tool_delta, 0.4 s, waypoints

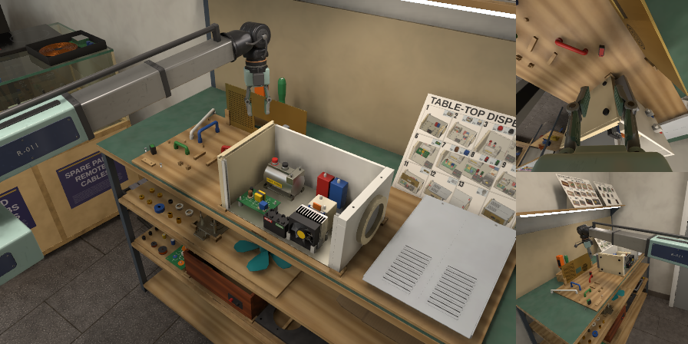R -14 635 1173, 2 99 -15, 99 0 15, 42. Base. Camera 829, -1 60 80, 100 2 0

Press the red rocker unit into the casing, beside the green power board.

R545503610503497517500 B500500500
